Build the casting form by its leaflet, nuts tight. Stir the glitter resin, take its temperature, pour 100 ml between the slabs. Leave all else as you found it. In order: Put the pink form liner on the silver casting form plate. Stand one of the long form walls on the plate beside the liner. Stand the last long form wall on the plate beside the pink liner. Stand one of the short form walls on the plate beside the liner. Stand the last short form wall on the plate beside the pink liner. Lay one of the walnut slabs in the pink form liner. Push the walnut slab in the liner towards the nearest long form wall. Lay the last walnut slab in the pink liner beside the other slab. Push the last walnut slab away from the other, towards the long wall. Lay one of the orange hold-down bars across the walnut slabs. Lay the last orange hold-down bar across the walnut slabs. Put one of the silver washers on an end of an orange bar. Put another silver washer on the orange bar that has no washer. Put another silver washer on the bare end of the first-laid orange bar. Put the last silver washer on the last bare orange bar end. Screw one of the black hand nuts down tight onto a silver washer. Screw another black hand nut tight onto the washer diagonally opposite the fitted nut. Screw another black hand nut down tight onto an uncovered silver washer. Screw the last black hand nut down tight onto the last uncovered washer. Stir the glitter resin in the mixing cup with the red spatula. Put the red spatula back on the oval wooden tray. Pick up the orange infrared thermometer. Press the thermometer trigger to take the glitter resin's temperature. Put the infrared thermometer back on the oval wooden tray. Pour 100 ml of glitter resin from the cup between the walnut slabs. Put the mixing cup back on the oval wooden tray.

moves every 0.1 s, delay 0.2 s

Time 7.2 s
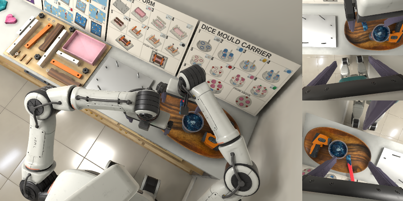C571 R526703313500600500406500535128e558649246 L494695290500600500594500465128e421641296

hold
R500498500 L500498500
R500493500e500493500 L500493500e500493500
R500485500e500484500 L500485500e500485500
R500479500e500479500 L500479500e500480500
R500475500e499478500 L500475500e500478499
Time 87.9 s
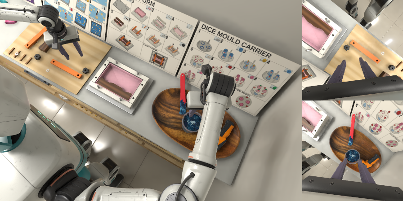C571 R541691301500600500600500499045e514627231 L403719384500600500402500478054e327647381

L456502541501522501500
L456502541501522501500
L456503541501522500500
L459505539500521500500
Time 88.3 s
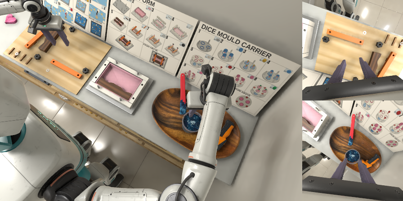C571 R541691301500600500600500499045e514627231 L383720402500600500401500511054e313652375

L463508534500518501500
L478512521501512501500
L492515508
L499510502
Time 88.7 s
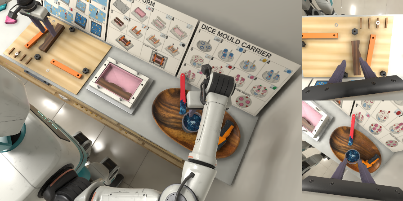C571 R541691301500600500600500499045e514627231 L365722418500600499408501540054e307655372

hold
hold
hold
L501512499e500497499
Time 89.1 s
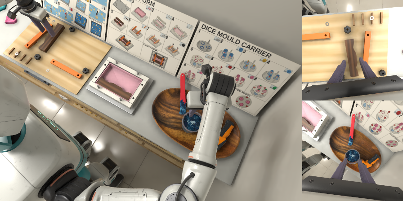C571 R541691301500600500600500499045e514627231 L363726421500600500410500544054e306656372

L500523499e501500501
L500522500
L500515500
L500507500
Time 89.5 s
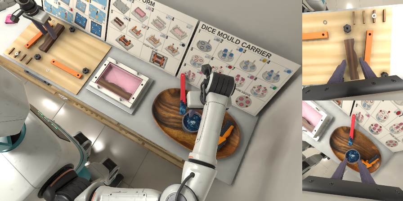C571 R541691301500600500600500499045e514627231 L363733420500600500410500544054e307655372

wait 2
L500500500500500500460
L501500500500500500460
L501500500500500500460
L500500500
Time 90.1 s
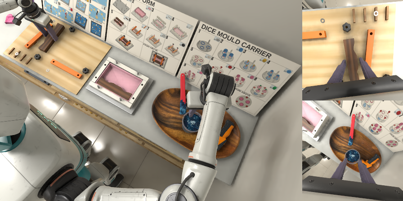C571 R541691301500600500600500499045e514627231 L363735420500600500410500544054e307656372

L500500500500500500460
L500500500500500500490
L500500500500500500490
L500500500500500500490
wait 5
L500490500
L500478500
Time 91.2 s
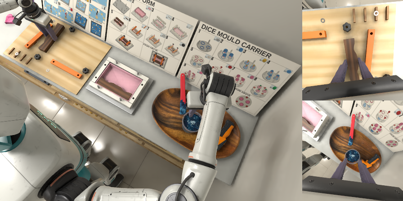C571 R541691301500600500600500499045e514627231 L363735420500600500410500544041e307656372

L500466499
L503459497500499500500
L516462490500493500500
L530471481500487500500
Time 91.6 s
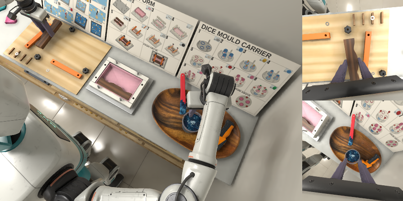C571 R541691301500600500600500499045e514627231 L363724420500600500410500544041e306655372

L542484474499482500500e519488511
L549494470499479500500e524487513
L551500467500478500500e528490514
L552501466500477500500e532490514
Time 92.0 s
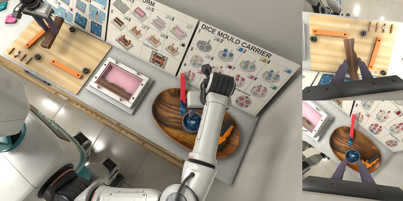C571 R541691301500600500600500499045e514627231 L378714411500600500403500523041e311651374

L552500467499477499500e535489513
L552500467499477499500e539489512
L552500467500477499500e543489510
L552499467500477499500e547491508
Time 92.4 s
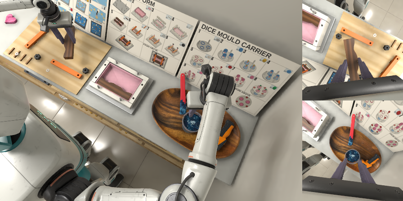C571 R541691301500600500600500499045e514627231 L400714396499600500401499489041e325646380

L551499467500477499500e549492505
L552500467500477499500e551490501
L552500467500477499500e553491497
L552499467499477499500e553492493
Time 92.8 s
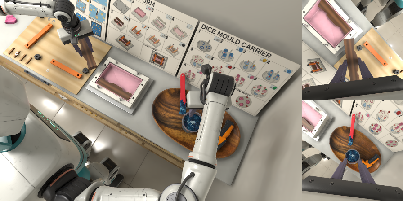C571 R541691301500600500600500499045e514627231 L423714382500600501410500456041e345642384

L551499468500477499500
L551500468500478499500
L550502468500479499500
L544503472500480499500e545500481
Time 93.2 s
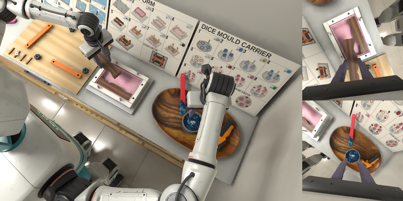C571 R541691301500600500600500499045e514627231 L446714367499600500431500428041e369638380

L527506483500488499500e527500487
L509508495500496499500
L500506501
hold
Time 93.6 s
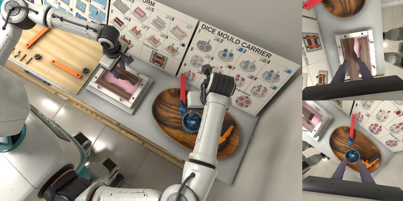C571 R541691301500600500600500499045e514626231 L461716357499600500449500414041e388639373

hold
hold
L500510500498500497500
L501520499496500494500
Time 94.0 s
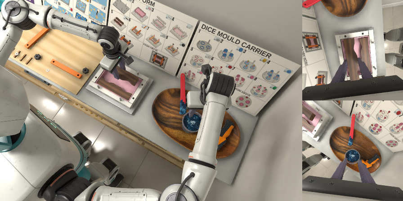C571 R541691301500600500600500499045e514627231 L461717357500600500449500414041e388639373

L500518500497500495500
L500510500
L500506499
L500506500
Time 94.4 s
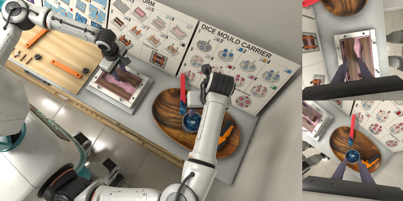C571 R541691301500600500600500499045e514627231 L461724357506600496449500414041e385643376

L498503502
L496501502
L497503501502500503500
L500506500503500506500
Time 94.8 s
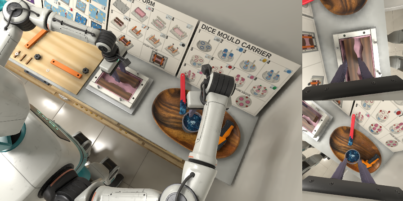C571 R541691301500600500600500499045e514627231 L461726358506600496449500414041e385645377

L501508500503500505500
L501507500
L500504500
hold
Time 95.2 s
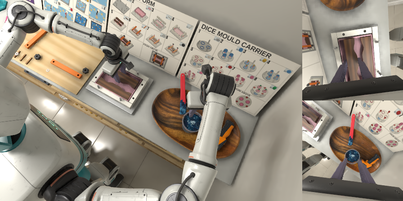C571 R541691301500600500600500499045e514627231 L460729358500600500449500414041e388645375

hold
hold
L500503500
L501505499
L501507499e504500498
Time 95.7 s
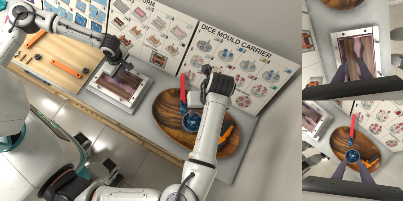C571 R541691301500600500600500499045e514627231 L460729358500600500449500414041e389646375

L501506500
L501503500
hold
hold
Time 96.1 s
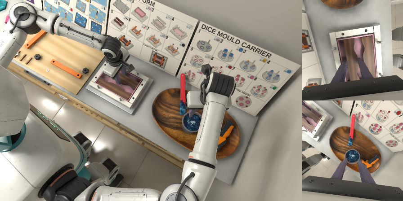C571 R541691301500600500600500499045e514627231 L461732357500600500449500414041e389646374

L500500499500500500510
L500500499500500500505
hold
hold
hold
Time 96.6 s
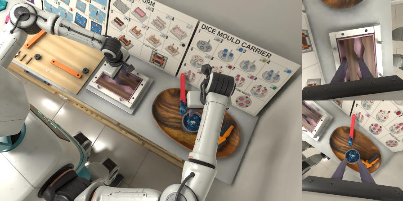C571 R541691301500600500600500499045e514627231 L461732357500600500449500414051e390647374

hold
L500499501
L500495500
L500490500
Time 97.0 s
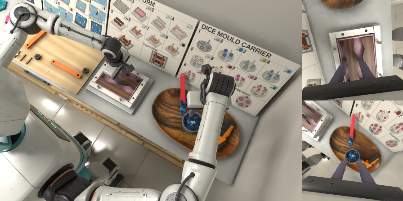C571 R541691301500600500600500499045e514627231 L461732357500600500449500414046e390646374

L500489500
L500490501500500501540
L503493505500500501540
L506497509500500500540
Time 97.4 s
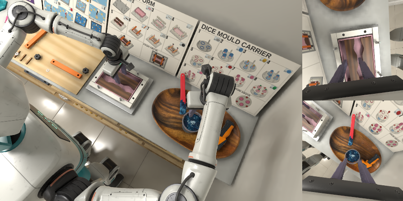C571 R541691301500600500600500499045e514627231 L461728357500600500449500414046e389645374

L506500510500500500540
L505502510500500500519
L504510506
L502517503
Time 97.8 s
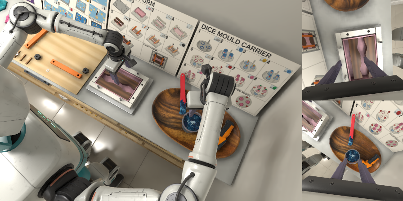C571 R541691301500600500600500499045e514627231 L463727361500600500449500414091e390645373

L502513504
L503504506
L504500506
L504500506
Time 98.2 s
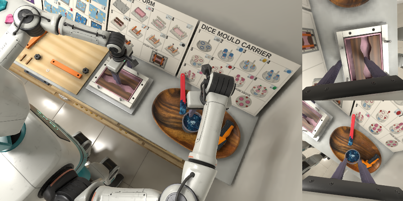C571 R541691301500600500600500499045e514627231 L464732363500600500449500414091e392649373

L504500507
L504500507
hold
hold
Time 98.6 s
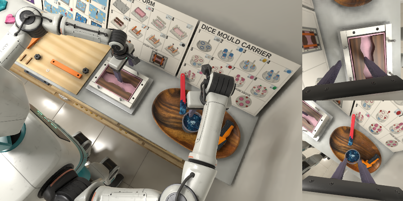C571 R541691301500600500600500499045e514627231 L466732366500600500449500414091e393650373

hold
L499490500e497491500
L498479499e497484499
L497469499
